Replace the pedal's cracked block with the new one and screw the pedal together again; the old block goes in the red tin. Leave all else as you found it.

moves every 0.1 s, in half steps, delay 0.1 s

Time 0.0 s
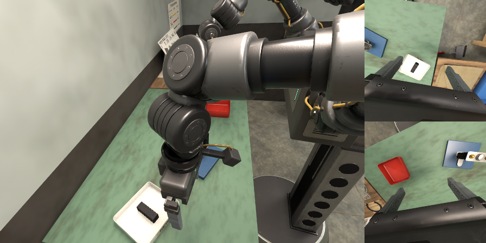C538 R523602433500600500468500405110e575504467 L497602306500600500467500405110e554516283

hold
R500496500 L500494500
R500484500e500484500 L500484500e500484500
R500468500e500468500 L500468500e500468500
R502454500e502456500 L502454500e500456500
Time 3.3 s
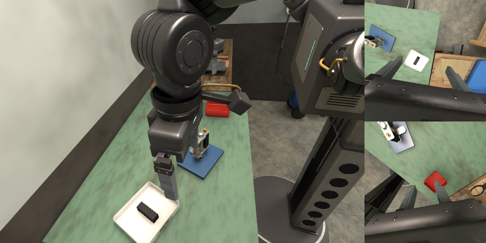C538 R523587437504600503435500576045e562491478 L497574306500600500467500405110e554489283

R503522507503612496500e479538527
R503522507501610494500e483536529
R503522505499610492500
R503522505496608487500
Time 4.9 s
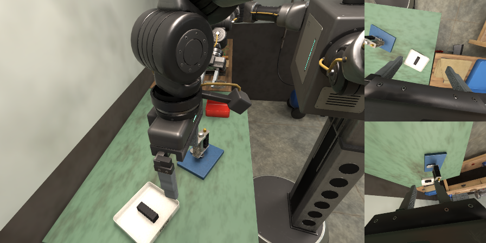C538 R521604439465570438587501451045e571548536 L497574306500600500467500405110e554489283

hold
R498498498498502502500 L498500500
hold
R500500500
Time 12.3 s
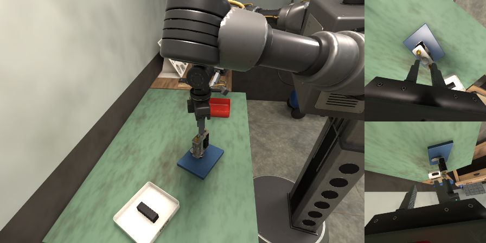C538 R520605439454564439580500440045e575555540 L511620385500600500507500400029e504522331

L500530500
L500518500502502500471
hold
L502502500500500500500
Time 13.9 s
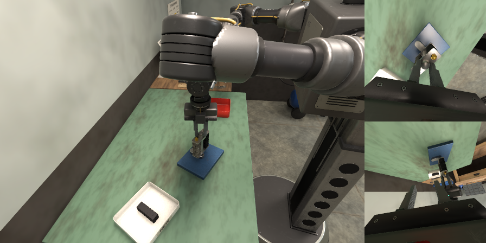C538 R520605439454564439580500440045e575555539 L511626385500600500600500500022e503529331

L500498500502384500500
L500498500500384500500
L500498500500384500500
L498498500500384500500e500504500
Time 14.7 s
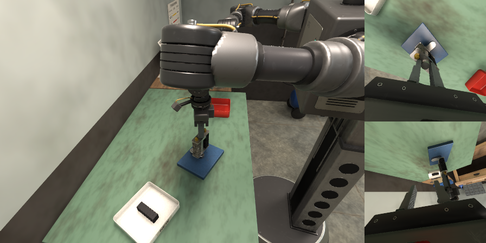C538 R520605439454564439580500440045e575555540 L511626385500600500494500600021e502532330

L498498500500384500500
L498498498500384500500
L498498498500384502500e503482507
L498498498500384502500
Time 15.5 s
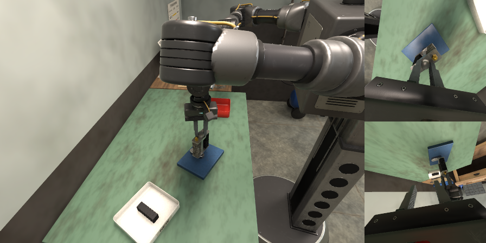C538 R520605439454564438580500440045e575555540 L511626385500600500401500490021e502531330

hold
hold
L500498498500500500510
L500498498500500500506
hold
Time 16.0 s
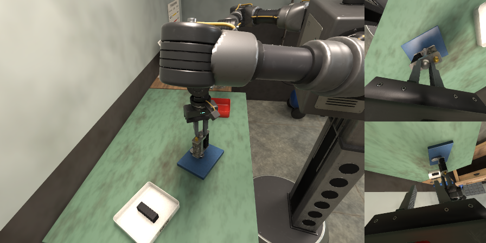C538 R520605439454564438580500440045e575555540 L511626385500600501403500477021e502531330

hold
hold
L500490500
L500482500500508500500
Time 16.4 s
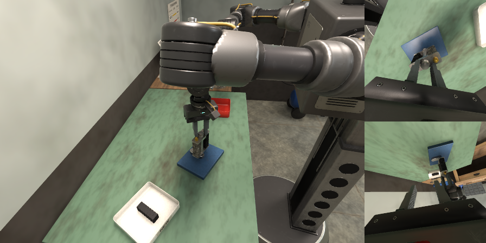C538 R520605439454564439580500440045e575555539 L511625385500600500403500477027e502531330

L500482500500544500500
L500492500500586500500
L500498500500610500500e502492502
L500502500500616500500
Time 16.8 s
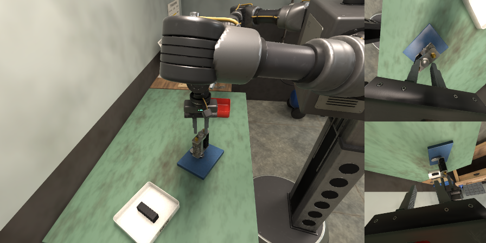C538 R520605439454564439580500440045e575555539 L511623385500600500401500517027e503529330

L500500500500616502500
L502500500500618502500e501492504
L502500500500616500500
L500500500500616500500
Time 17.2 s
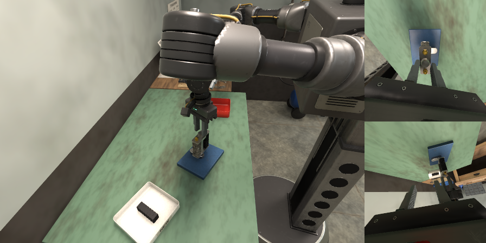C538 R520605439454564439580500440045e575555540 L511623385500600500445500583027e503528330

L500498500500614500500e502492502
L500498500500614500500
L500500500500616500500
L500500500500616500500e501492504
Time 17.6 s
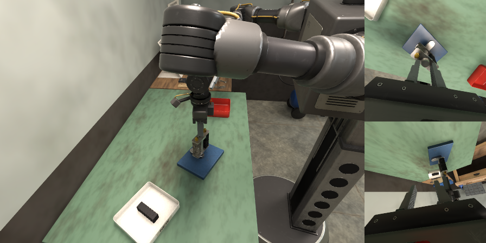C538 R520605439454564439580500440045e575555540 L511623385500600500522500598027e503526331

L500500500500616502500
L500500500500616502500
L500500500500616500500
L500500500500616500500e503490505
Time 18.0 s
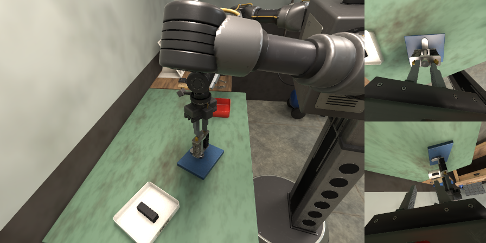C538 R520605439454564439580500440045e575555540 L511623385500600500586500551027e504525332

L500500500500618500500
L500498498500616500500
L500498500500616500500
L500500500500616500500e502492502
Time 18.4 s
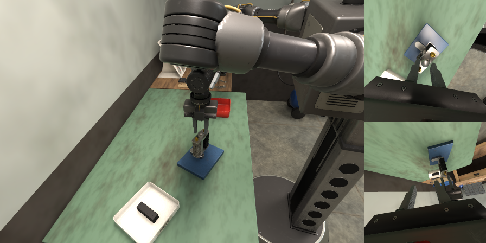C538 R520605439454564439580500440045e575555540 L511623385500600500596500472027e504524332

L500500500500614500500
L500500500500614500500
L502500500500616500500
L500502500500608500500e503490507
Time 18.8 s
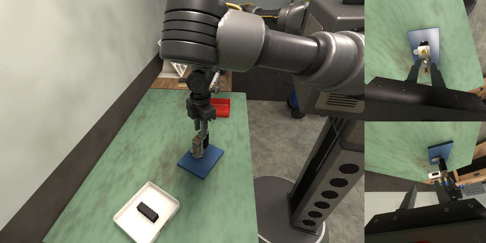C538 R520605439454564439580500440045e575555540 L511623385500600500546501411027e504523332

L500510500500572500500
L500518500
L502516500
hold
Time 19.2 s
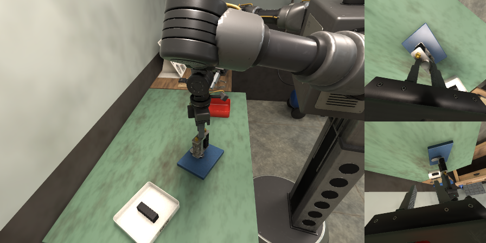C538 R520605439454564439580500440045e575555540 L511625385500600500506500400027e504522333

hold
hold
L500498500500500500473
hold
L500500500
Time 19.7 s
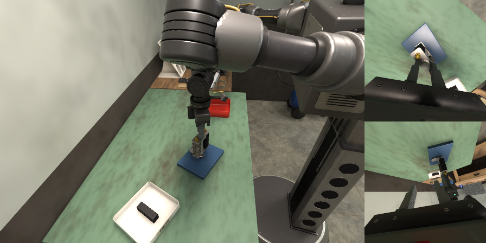C538 R520605439454564439580500440045e575555540 L511626385500600500506500400024e504523333

hold
L500500500500476500500
L500500500500432500500
L500500500500398500500
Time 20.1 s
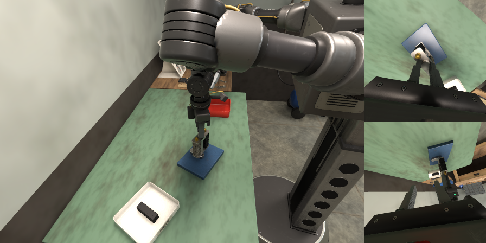C538 R520605439454564439580500440045e575555540 L511626385500600501511501401022e504523333

L500500500500386500500
L500500500500384500500e498504498
L500500498500384500500
L500500498500384500500
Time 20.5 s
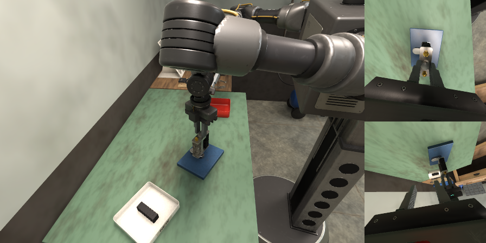C538 R520605439454564439580500440045e575555540 L511626385500600500576500435022e503525333

L500500498500384500500
L500500498500384500500e500504500
L500500498500384500500
L500500498500386500500
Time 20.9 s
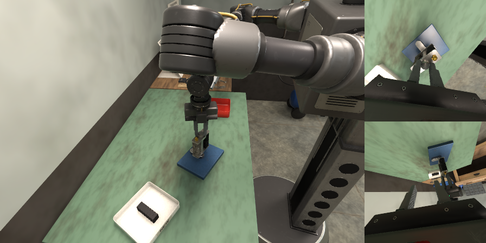C538 R520605439454564439580500440045e575555540 L511625385500600500599500511022e503526332

L500500498500384500500e498504498
L500500498500384500500
L500500500500384500500
L500500500500382500500
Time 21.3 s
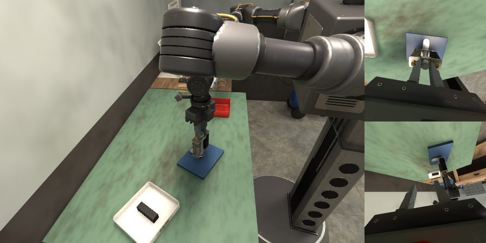C538 R520605439454564438580500440045e575555540 L511625385500600500561500579022e503527332

L500500500500384500500e498504498
L500500500502384500500
L500500500502384500500
L500500500502386500500e500506498
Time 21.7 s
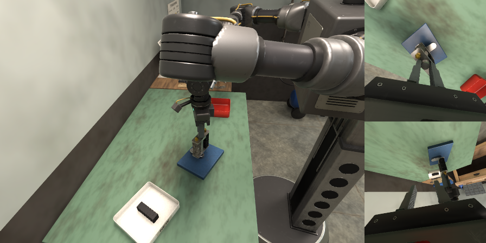C538 R520605439454564439580500440045e575555539 L511625385500600500484500599022e503529331

L500500500500386500500
L500500500500384500500
L500498500502384500500e501504496
L500498500502384500500
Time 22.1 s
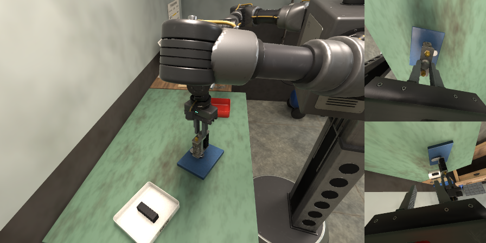C538 R520605439454564439580500440045e575555539 L511625385500600500417500556022e502530331

L500498500500382500500
L500498500500408500500
L500498500500452500500
hold
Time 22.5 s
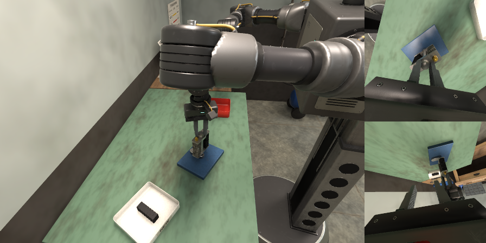C538 R520605439454564439580500440045e575555540 L511625385500600500401500483022e502532330

hold
L500500500500500500510
L500500500500500500506
hold
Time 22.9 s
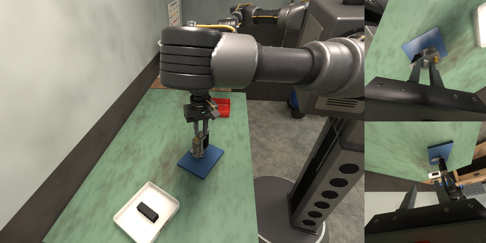C538 R520605439454564439580500440045e575555540 L511625385500600500403500477027e502532330

hold
L500498500
L500490500
L502482500500508500500
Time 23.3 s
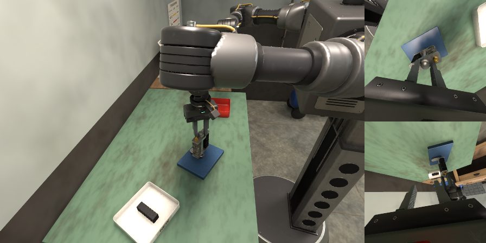C538 R520605439454564439580500440045e575555540 L511625385500600500403500478028e502532330

L502484500500544500500e504478501
L500492500500586500500
L500498500500610500500
L500502500500614500500
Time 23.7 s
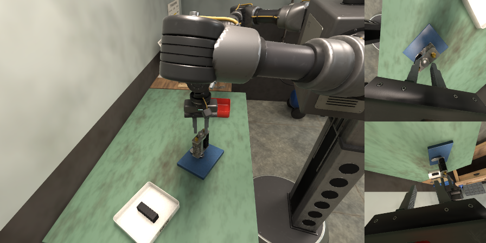C538 R520605439454564439580500440045e575555540 L511623385500600500401500517028e503529330

L500502500500616500500e500492498
L500500498500616500500
L502498500500616500500
L502498500500614500500e502492502
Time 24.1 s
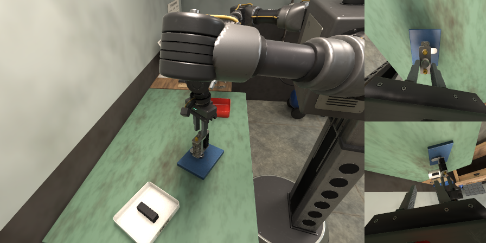C538 R520605439454564439580500440045e575555540 L511623385500600500445500583028e503528330

L500500500500614500500
L500500500500616500500
L500500500500616500500e502492502
L500500500500616500500
